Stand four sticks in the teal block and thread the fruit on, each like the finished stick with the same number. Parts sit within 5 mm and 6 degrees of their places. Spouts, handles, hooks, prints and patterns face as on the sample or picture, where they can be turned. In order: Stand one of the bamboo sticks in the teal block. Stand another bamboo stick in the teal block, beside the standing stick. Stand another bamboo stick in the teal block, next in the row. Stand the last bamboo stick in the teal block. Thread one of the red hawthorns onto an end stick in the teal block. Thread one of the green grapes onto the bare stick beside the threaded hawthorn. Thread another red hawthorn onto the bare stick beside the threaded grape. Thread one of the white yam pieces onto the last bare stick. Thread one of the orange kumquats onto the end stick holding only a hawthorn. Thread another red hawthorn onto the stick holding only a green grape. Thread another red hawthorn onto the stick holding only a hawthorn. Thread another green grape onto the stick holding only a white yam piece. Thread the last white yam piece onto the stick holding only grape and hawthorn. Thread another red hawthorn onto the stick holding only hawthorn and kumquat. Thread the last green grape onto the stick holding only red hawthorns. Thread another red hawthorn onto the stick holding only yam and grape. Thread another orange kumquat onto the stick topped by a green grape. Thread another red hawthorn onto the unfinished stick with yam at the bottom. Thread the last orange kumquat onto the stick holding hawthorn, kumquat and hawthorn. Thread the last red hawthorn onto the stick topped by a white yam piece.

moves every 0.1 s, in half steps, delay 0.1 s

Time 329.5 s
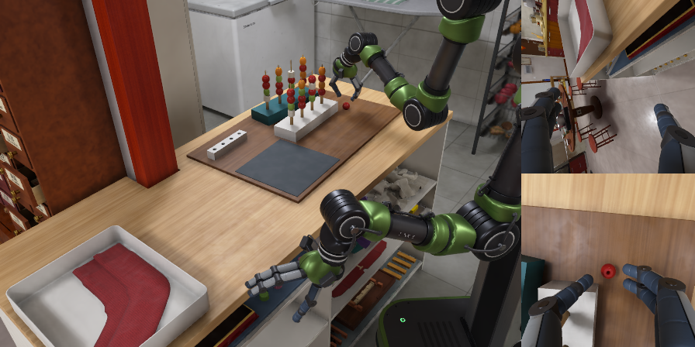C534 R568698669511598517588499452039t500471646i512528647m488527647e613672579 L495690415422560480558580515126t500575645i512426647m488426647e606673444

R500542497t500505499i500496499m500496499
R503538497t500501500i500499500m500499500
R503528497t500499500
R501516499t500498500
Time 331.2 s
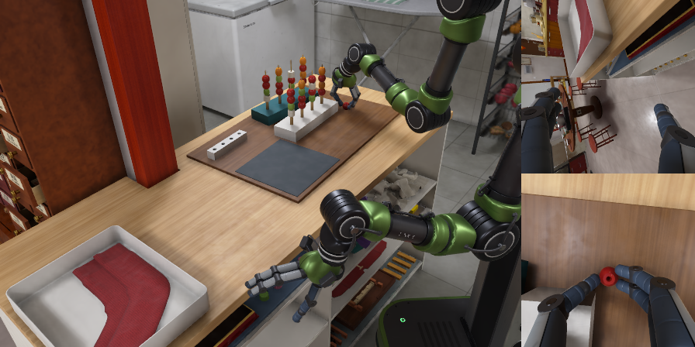C534 R567706669512598518588498453020t500480645i512518647m488517647e614673576 L495690415422560480558580515126t500575645i512426647m488426647e606673444

Rt500509497i500495498m500496498
Rt500506498i500496499m500497499
R503496500i500495499m500496499
R503482500
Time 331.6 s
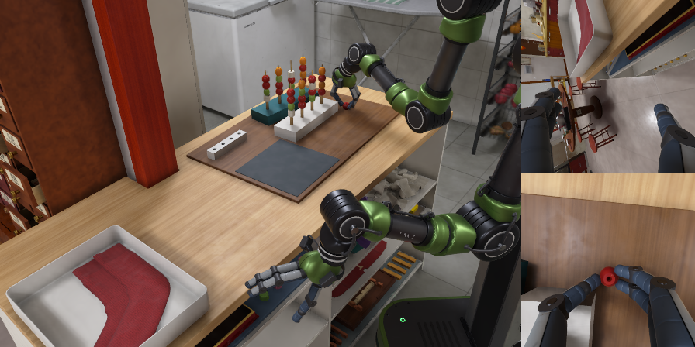C534 R567706669512598518588498453018t500482645i512518646m488517646e614673576 L495690415422560480558580515126t500575645i512426647m488426647e606673444

R503466500t500505499
R500442506
R496422516t500506498m500495498
R488406536i500495498
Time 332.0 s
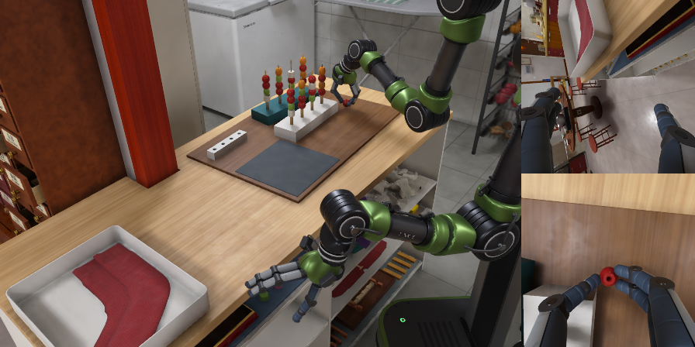C534 R567700670511598518588498453018t500482645i512517647m488517646e613672579 L495690415422560480558580515126t500575645i512426647m488426647e606673444

R478398551i500494498
R461396554t500506498
R444398549m500495499
R425404533t500507498
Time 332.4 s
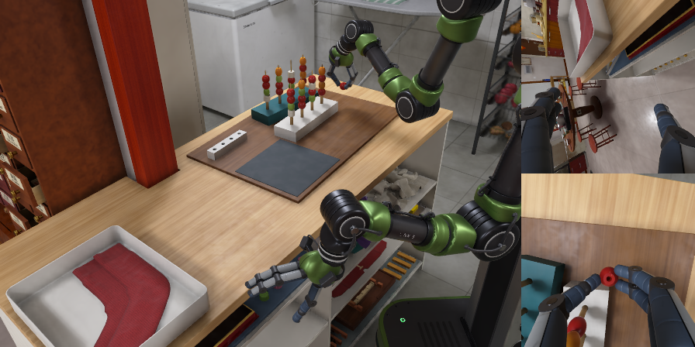C534 R563684678511598518588498453017t500482645i512517646m488517646e606667593 L495690416422560480558580515126t500575645i512426647m488426647e606673444

R411408519
R401416504m500494498
R397420497
R392426490i500494498
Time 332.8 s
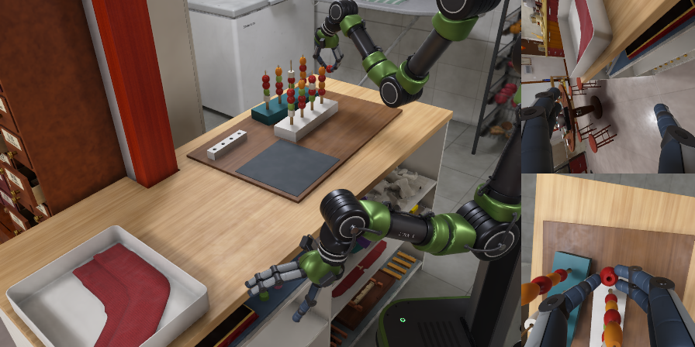C534 R548669681512598518588498453017t500482645i512517646m488517646e595659602 L495690416422560480558580515126t500575645i512426647m488426647e606673444

R392430487
R395436481t500508497i500493498
R402442477500500503500
R419452477
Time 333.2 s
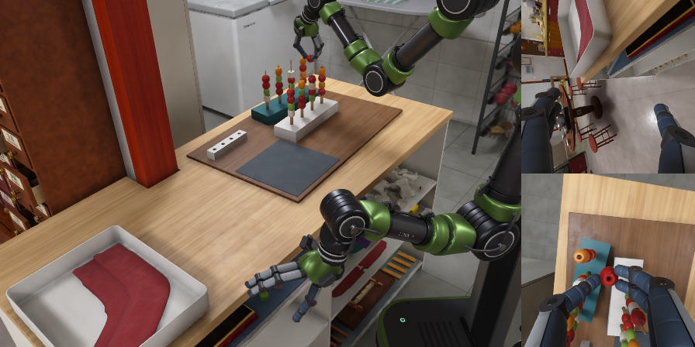C534 R530658679512598518588498453017t500482645i512517646m488517646e583651607 L495690416422560480558580515126t500575645i512426647m488426647e606673444

R439464479
R466478486
hold
hold
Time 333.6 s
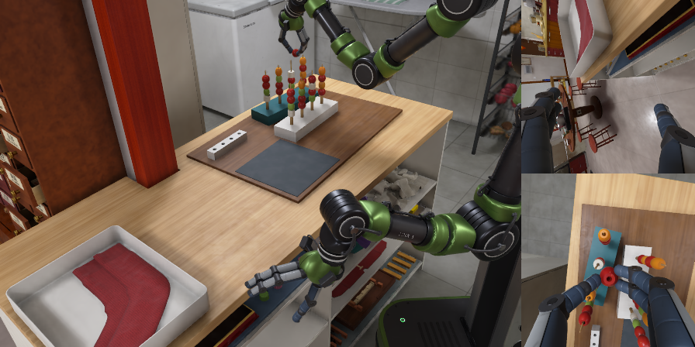C534 R520653677511598517588499453017t500483645i512517646m488517646e578648607 L495690416422560480558580515126t500575645i512426647m488426647e606673444

hold
R499498504
R494500509
R489502517
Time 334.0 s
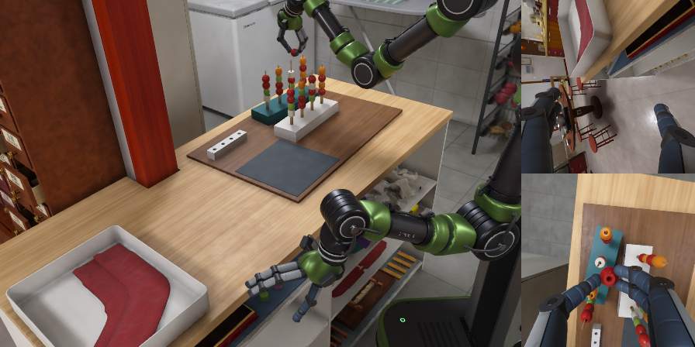C534 R519653677511598517588499453017t500483645i512517646m488517646e578647607 L495690416422560480558580515126t500575645i512426647m488426647e606673444

R485506521
R486510520
R490512516
R494514509
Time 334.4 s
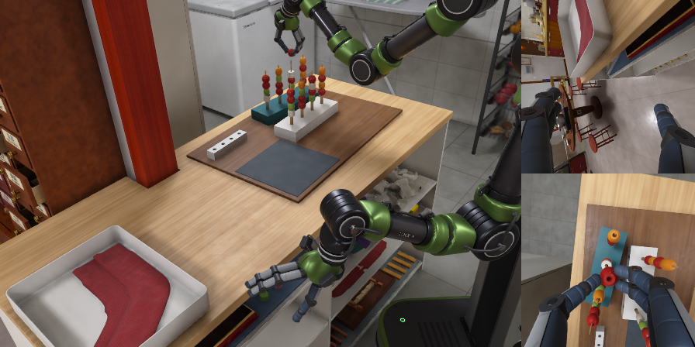C534 R516655681511598517588499453017t500483645i512517646m488517646e576645609 L495690416422560480558580515126t500575645i512426647m488426647e606673444

R499514501
R501516499
R503518497
R501520499
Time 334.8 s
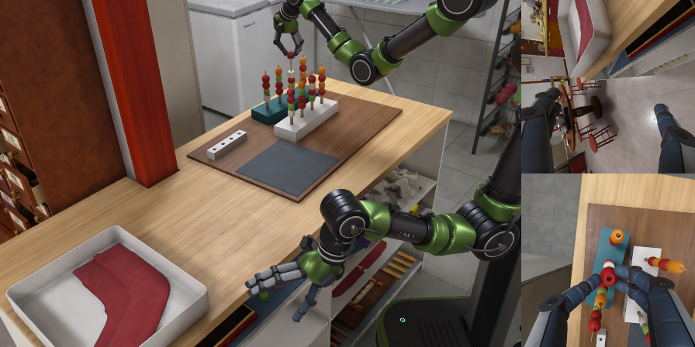C534 R516657681511598517588499453017t500483645i512517646m488517646e576646609 L495690416422560480558580515126t500575645i512426647m488426647e606673444

R501522499
R503526497
R503528497
hold
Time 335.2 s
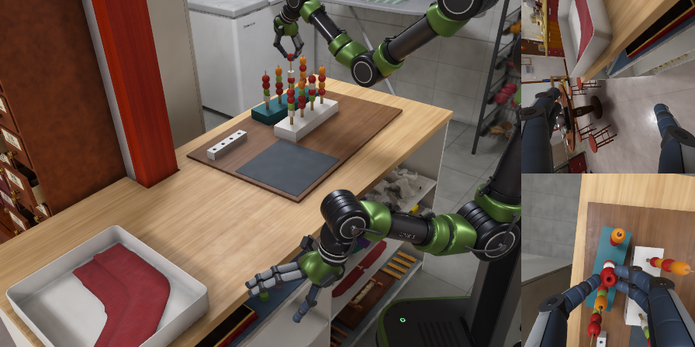C534 R516659681510598518588500453016t500483644i512517646m488516646e577647608 L495690415422560480558580515126t500575645i512426647m488426647e606673444

hold
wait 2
R504520501
hold
R506522500
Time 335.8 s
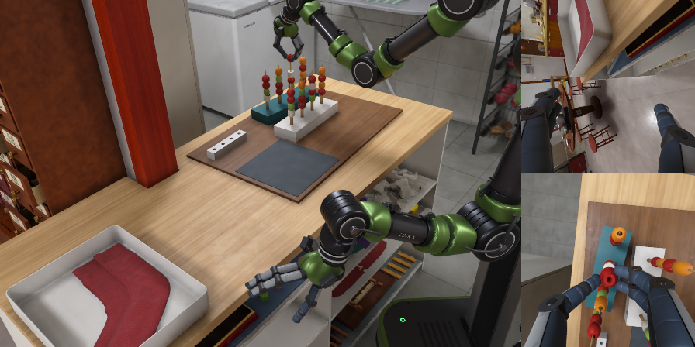C534 R516660681510598519588500453016t500483644i512517646m488516646e577647608 L495690415422560480558580515126t500575645i512426647m488426647e606673444

R506524500
hold
hold
hold
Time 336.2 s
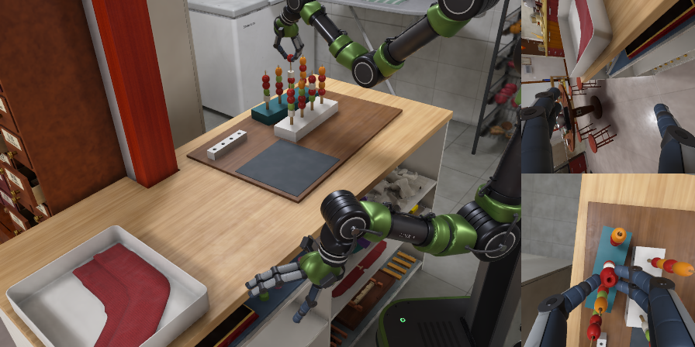C534 R516660681510598519588500453017t500483644i512517646m488516646e578647608 L495690415422560480558580515126t500575645i512426647m488426647e606673444

R504522501493500496500
R504520501489500494500
R503520503487500493500
R503522503489500494500
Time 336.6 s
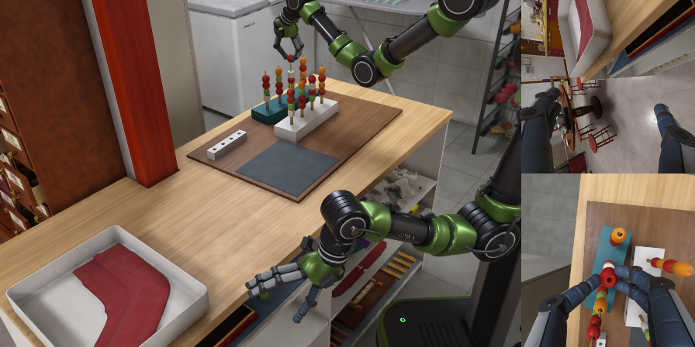C534 R516661682512598516588497453017t500483644i512517646m488516646e577645609 L495690415422560480558580515126t500575645i512426647m488426647e606673444

R504524501
R506526500
hold
hold
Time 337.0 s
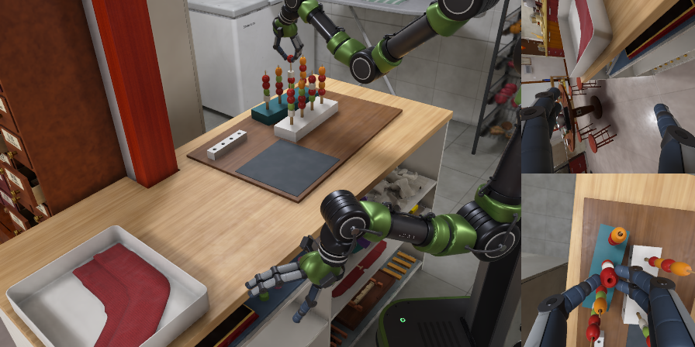C534 R516661682513598513588495453017t500483644i512517646m488516646e576645610 L495690415422560480558580515126t500575645i512426647m488426647e606673444

hold
R503526500
R503530500
R504536499
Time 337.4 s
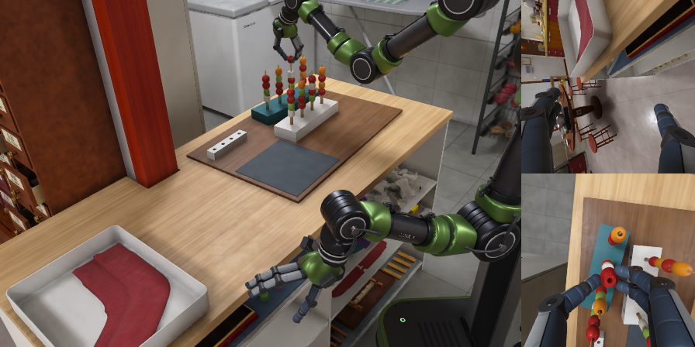C534 R516662682513598513588494453017t500483644i512517646m488516646e576645610 L495690415422560480558580515126t500575645i512426647m488426647e606673444

R506540500
R506544500
R504536501
R504524499t500504499m500496499
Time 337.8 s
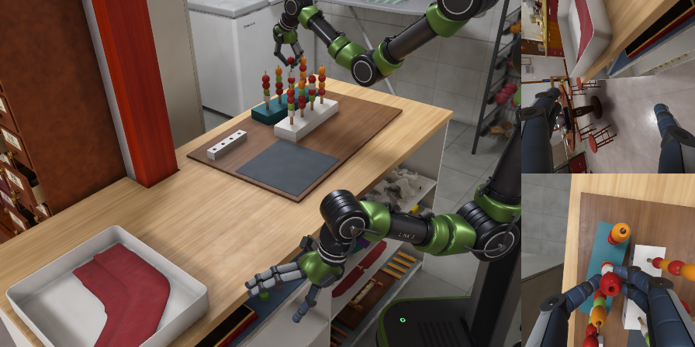C534 R516668682514598512588493453008t500488643i512513645m488513645e577646609 L495690416422560480558580515126t500575645i512426647m488426647e606673444

R504520496t500502500m500497500
R504520496t500502500i500498500
R503516497t500498503i500499502m500500502
Rt500498503m500499502
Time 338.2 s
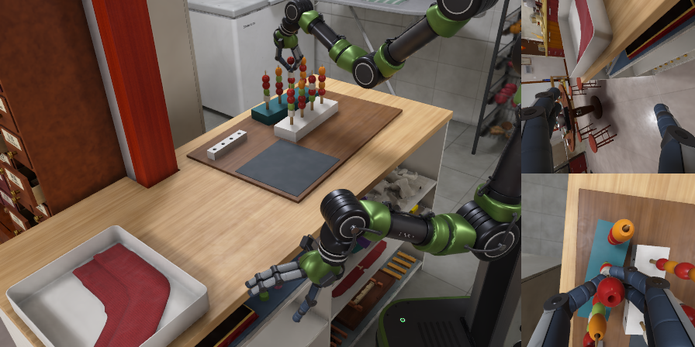C534 R516672682514598512588493453002t500491642i512510645m488509645e578648608 L495690415422560480558580515126t500575645i512426647m488426647e606673444

Rt500499503i500498502
R501500499t500495502i500496500m500498501
Ri500495500m500497501
Ri500496500m500496501
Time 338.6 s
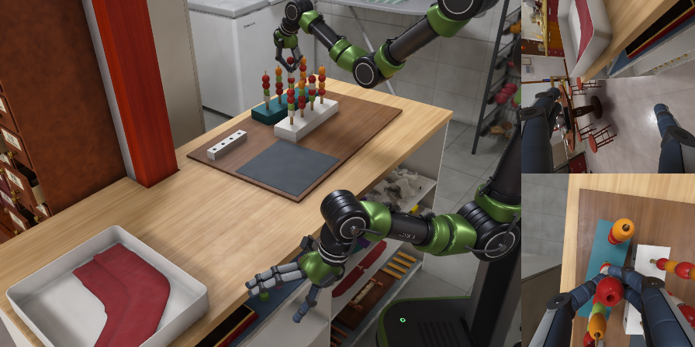C534 R516671682513598512588494453001t500489645i512507647m488507646e578648608 L495690415422560480558580515126t500575645i512426647m488426647e606673444

R503502500t500501500i500499499m500501500
Rt500506498i500498498m500500499
hold
Rt500497500i500507500m500506500
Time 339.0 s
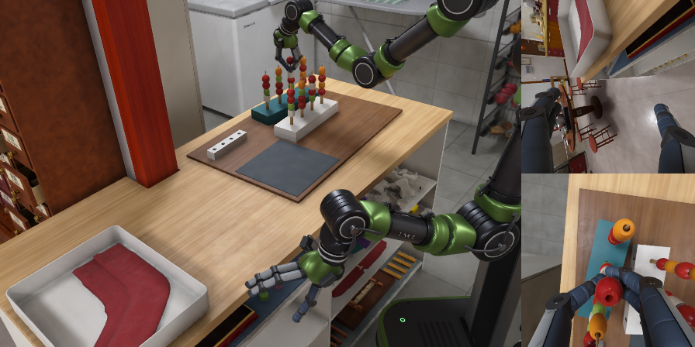C534 R516672682513598512588494453000t500490644i512504645m488506646e578648608 L495690415422560480558580515126t500575645i512426647m488426647e606673444

Rt500484502i500519502m500518502
Rt500479502i500523502m500517502
Rt500479501i500519501m500519501
Rt500489500
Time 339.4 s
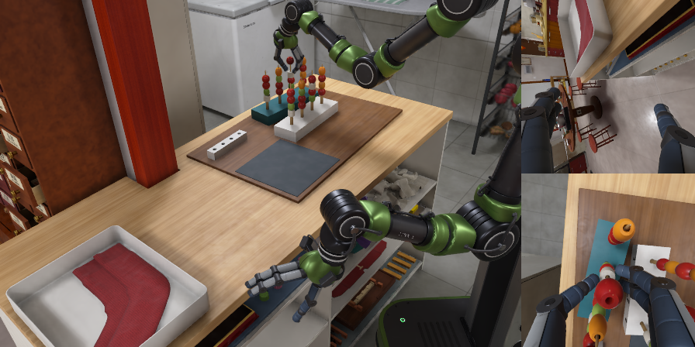C534 R516672682514598512588493453034t500473646i512525647m488523647e579648608 L495690416422560480558580515126t500575645i512426647m488426647e606673444

Rt500496500
hold
R503492497i500501500
R500482497501500501500
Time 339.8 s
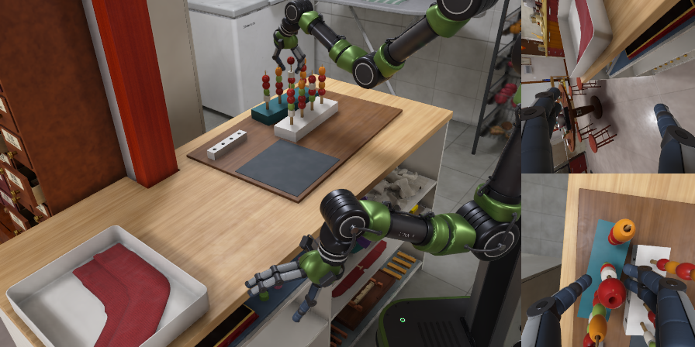C534 R516672682514598512588493453044t500468646i512529647m488530647e579648608 L495690416422560480558580515126t500575645i512426647m488426647e606673444

R500468497506500503500
R499452496509500503500
R500446494509500503500
R500448494507500501500
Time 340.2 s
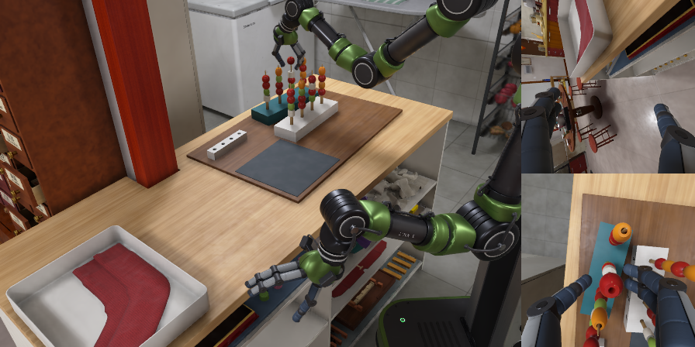C534 R516666682512598515588496453044t500469646i512530647m488530647e578647608 L495690416422560480558580515126t500575645i512426647m488426647e606673444

R500460494506500503500
hold
hold
hold
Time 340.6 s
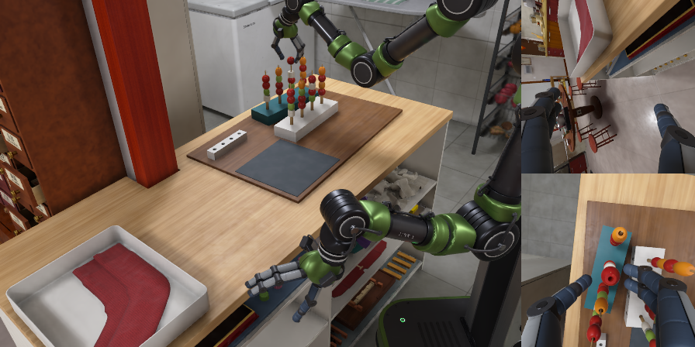C534 R515661681511598518588498453044t500469646i512530647m488530647e577647608 L495690416422560480558580515126t500575645i512426647m488426647e606673444

hold
R504494496t500505500i500495500m500495500
R506492494
Rt500505500i500495500m500495500
Rt500502500i500498500m500498500
Rt500505499i500496499m500496499
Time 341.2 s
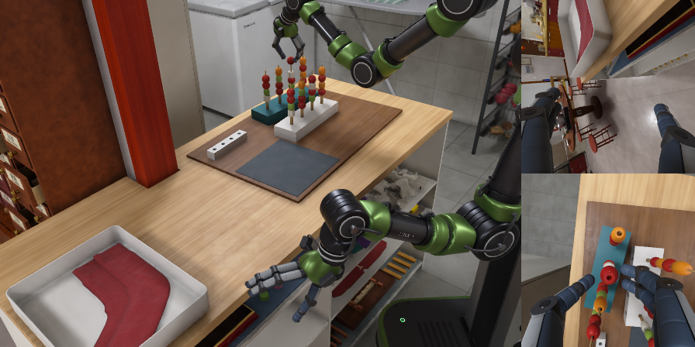C534 R516660681511598518588498453035t500473646i512525647m488526647e577647608 L495690416422560480558580515126t500575645i512426647m488426647e606673444

Rt500502500i500498500m500498500
Rt500505499i500496499m500496499
Rt500500501i500500501m500500501
Rt500504500i500496500m500496500
Rt500504500i500496500m500496500
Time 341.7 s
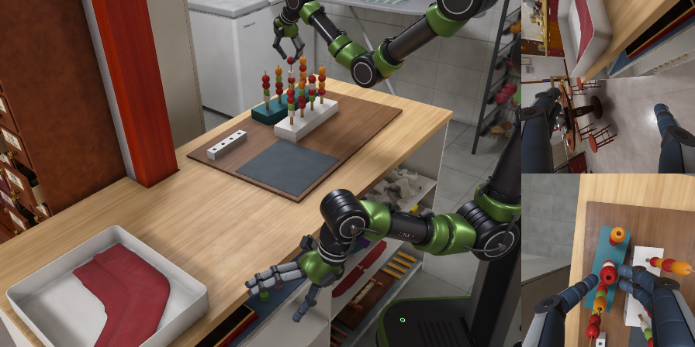C534 R516660681511598518588498453028t500477645i512522647m488522647e577647608 L495690416422560480558580515126t500575645i512426647m488426647e606673444

Rt500505500i500495500m500495500
Rt500505500i500495500m500495500
Rt500504500i500495500m500495500
Rt500505500i500495500m500495500
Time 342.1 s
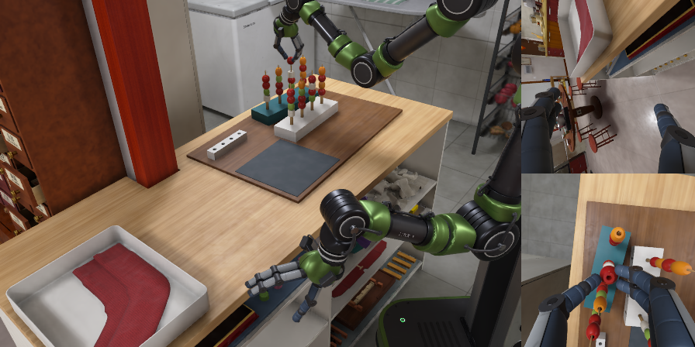C534 R516660681511598518588498453016t500483645i512516647m488517647e577647608 L495690416422560480558580515126t500575645i512426647m488426647e606673444

Rt500501500i500495500m500495500
Rt500501499i500499499m500499499
Rt500505498i500497498m500497498
Rt500507497m500497498
R503500500499500501500t500506498i500497499
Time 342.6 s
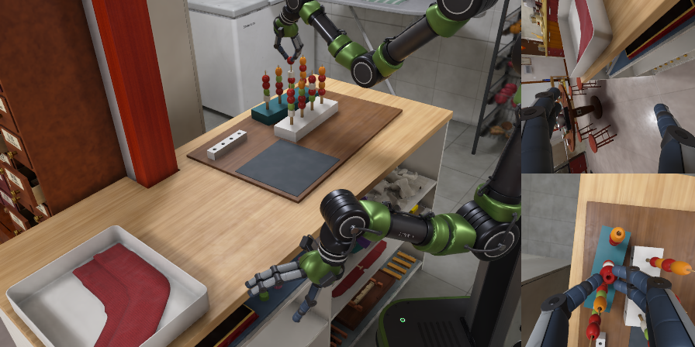C534 R516660681511598518588498453013t500484645i512514646m488514646e577647608 L495690416422560480558580515126t500575645i512426647m488426647e606673444

R504506501497500503500i500496499
R504510501496500504500t500504499
R504516501496500504500m500496499
R504524501496500504500
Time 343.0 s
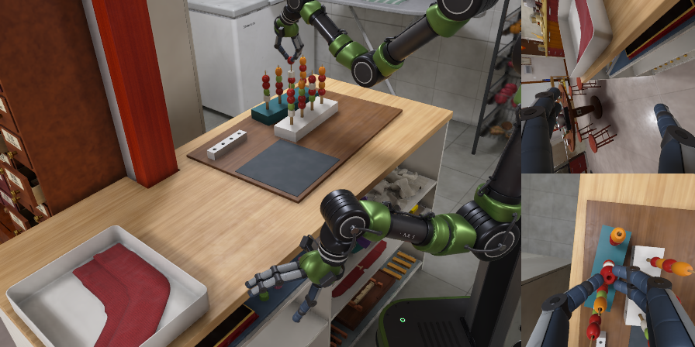C534 R516661681509598516588499453012t500485645i512514646m488514646e578647608 L495690415422560480558580515126t500575645i512426647m488426647e606673444

R504530501
R504532499
hold
hold
